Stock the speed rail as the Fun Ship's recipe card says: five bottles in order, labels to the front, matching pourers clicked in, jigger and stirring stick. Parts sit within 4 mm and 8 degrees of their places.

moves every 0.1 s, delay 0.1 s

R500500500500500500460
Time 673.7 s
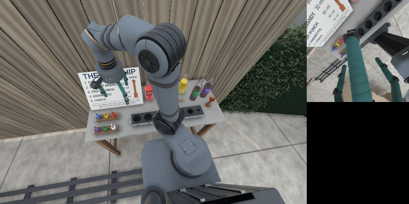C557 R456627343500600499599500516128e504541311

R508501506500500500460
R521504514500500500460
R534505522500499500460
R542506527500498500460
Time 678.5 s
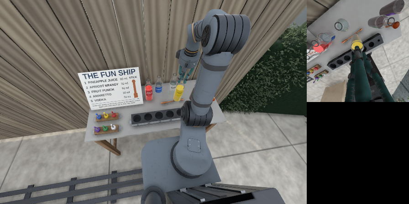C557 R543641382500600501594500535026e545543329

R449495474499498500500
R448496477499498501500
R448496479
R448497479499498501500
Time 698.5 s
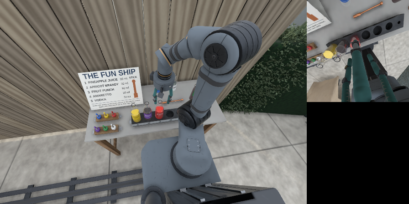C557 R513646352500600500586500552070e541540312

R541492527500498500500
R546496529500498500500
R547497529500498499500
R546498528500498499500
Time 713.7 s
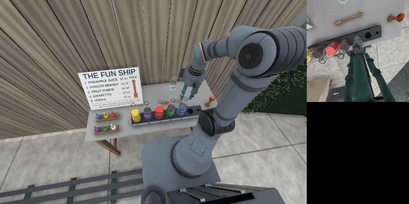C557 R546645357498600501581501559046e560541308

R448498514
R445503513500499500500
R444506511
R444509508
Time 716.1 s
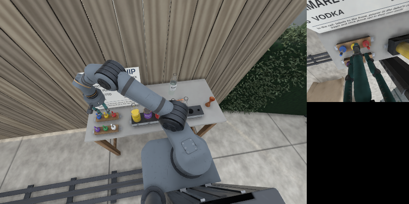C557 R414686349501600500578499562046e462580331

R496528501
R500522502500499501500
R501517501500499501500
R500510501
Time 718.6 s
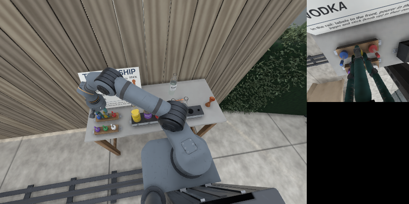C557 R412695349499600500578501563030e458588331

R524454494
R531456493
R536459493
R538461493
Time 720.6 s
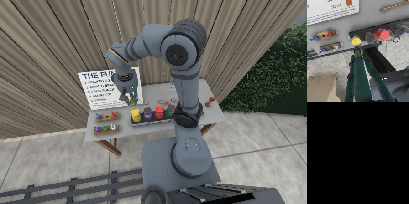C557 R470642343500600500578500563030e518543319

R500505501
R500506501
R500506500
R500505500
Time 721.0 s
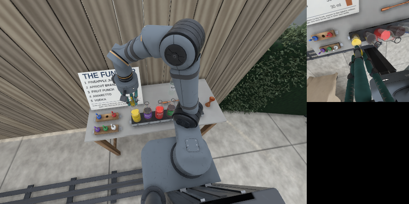C557 R470644343500600500578500563030e517543319

R500505500
R500505500
R500506500
R500506500
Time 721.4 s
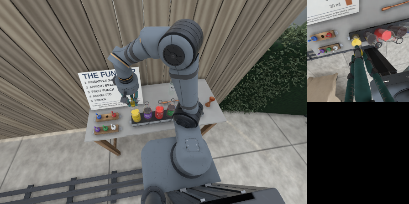C557 R470646343500600500578500563030e516544320

R500506499
R500505500
R500505500
R500507500
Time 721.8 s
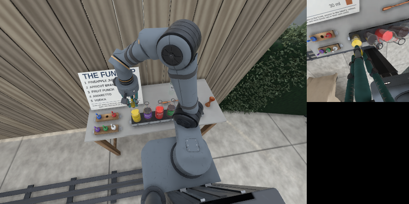C557 R470648343499600500578500563030e515544321

R500509500
R500512500
R500500500
hold
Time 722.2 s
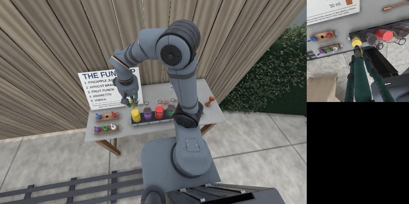C557 R469648343499600500578500563030e514544321

hold
hold
R500500500
hold
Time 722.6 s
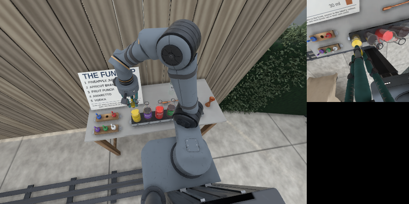C557 R470648343499600500578500563030e515544321

R500499500
R500497500
hold
R500497500
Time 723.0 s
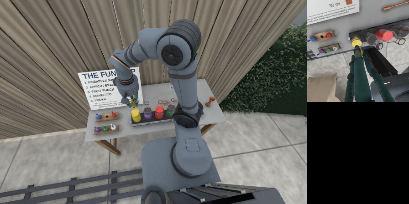C557 R470648343500600500578500563030e516544320

hold
hold
hold
R500499500500500500516
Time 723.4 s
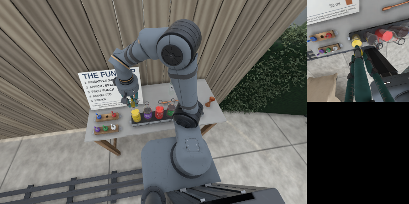C557 R470648343500600500578500563030e516544320

R500500499
hold
hold
hold
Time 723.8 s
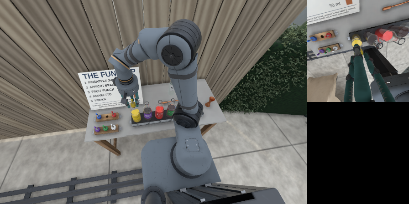C557 R470648343500600500578500563045e515544320

hold
hold
R501498500
R500489500
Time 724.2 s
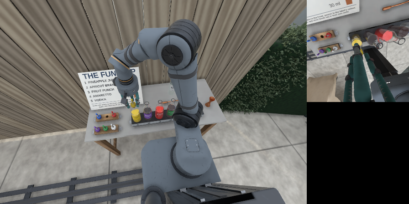C557 R470648343500600500578500563046e515544320

R499482500
R494485496
R487493491500501500500
R474503483500502500500
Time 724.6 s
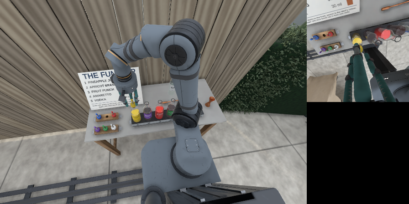C557 R468642342499600500578501563046e517543319

R464511477
R459516474500502500500
R458518474500502500500
R458522478500502500500
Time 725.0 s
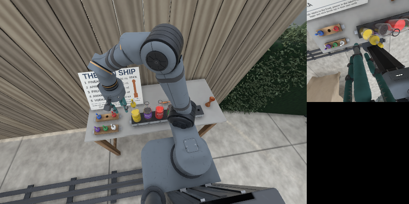C557 R453647332500600500580500560046e506545317

R459527485500503501500
R460532494500504501500
R462535502500504501500
R461535504500503502500
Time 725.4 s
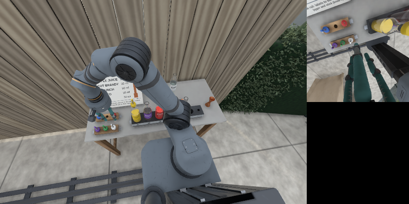C557 R436659326501600500583499556046e486552316

R459534502500504502500
R457531498501504501500
R456528494501504501500
R458529492501503502500
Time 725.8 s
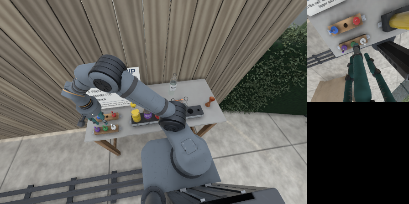C557 R418673326501600500586499552046e467565317

R462533492500503502500
R472536495
R482536498501501502500
R492531500
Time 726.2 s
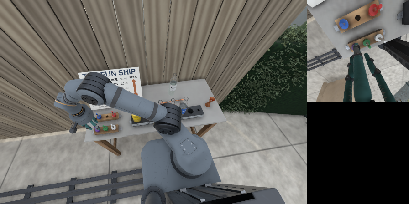C557 R404688322501600499587499549046e452579315

R498525500
R500519501500500501500
R500516501
R500509501
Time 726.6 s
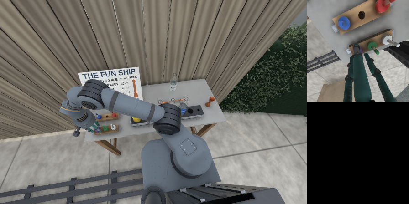C557 R402698322500600500588500548046e448587314

R500503501
hold
hold
R500500500500500500472
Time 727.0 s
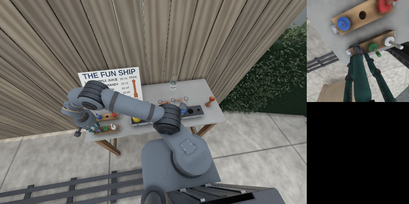C557 R402700322500600500588500548046e447589315

hold
hold
hold
hold
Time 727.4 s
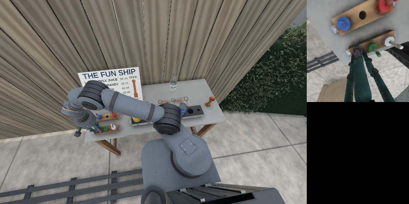C557 R402700322500600500588500548031e447589315

hold
hold
hold
R500497500
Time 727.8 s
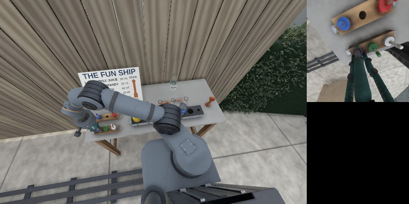C557 R402700322500600500588500548030e447589315

R500484500
R502470500
R507457500
R514452499
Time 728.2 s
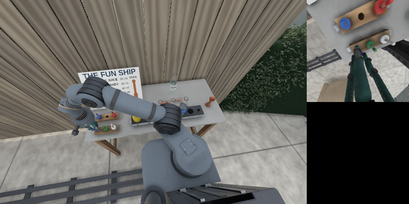C557 R403691322499600500588501548030e450584314

R525455498
R536462498
R544469498
R548473498
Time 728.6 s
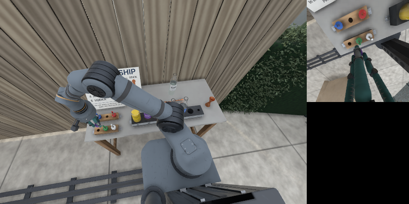C557 R415672322499600501587501548030e462567314

R549475498
R550477499
R551478499
R551479500
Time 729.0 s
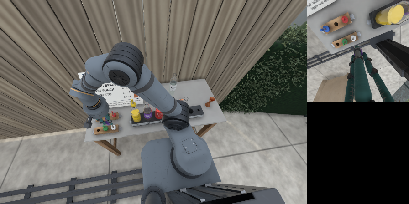C557 R436662321499600501587501548030e481554314

R551479501
R551479503
R550479506
R549479510
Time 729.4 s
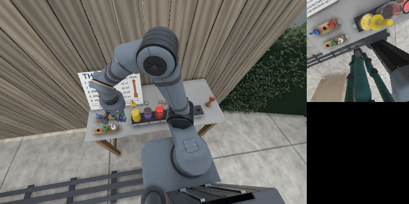C557 R458652322499600500587501548030e503545313

R547480517
R545481524
R541482532
R536484537
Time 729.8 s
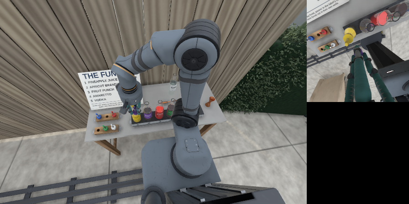C557 R477644331499600500587501548030e524541313

R529489536
R523494531
R515501520
R508506510
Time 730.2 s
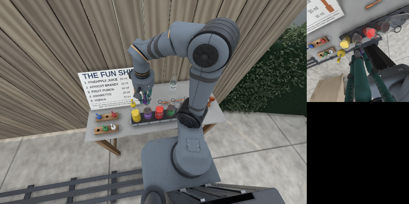C557 R489639345499600499587501548030e533541315

R503506504
hold
hold
hold
R500501500
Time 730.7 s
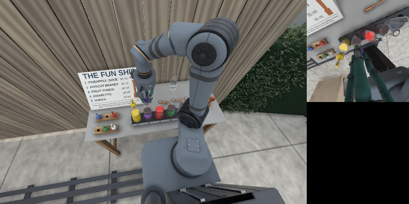C557 R490641346500600500588500548030e533541316

R499503500
R499505500
R500506500
R500506500
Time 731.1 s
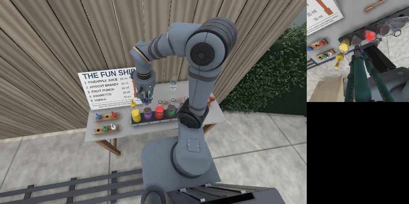C557 R490643346500600500588500548030e532541316

R500505500
R500505500
R500506500
R500506500
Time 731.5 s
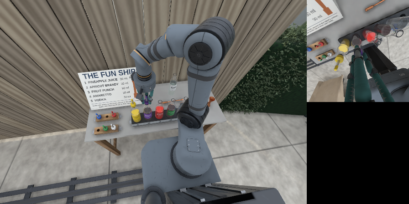C557 R490645346500600500588500548030e531541317

R500505500
R500505500
R500506500
R500506500
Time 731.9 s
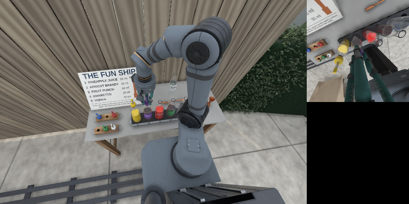C557 R490648346500600500588500548030e530541318

R500508500
R500511500
R499500501500500500500
R500500500
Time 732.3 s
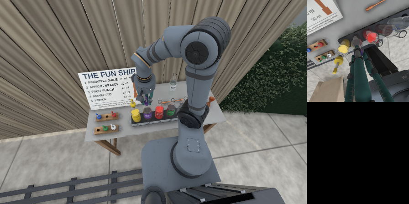C557 R490648347499600500588500548030e529541319

hold
R500500500
hold
hold
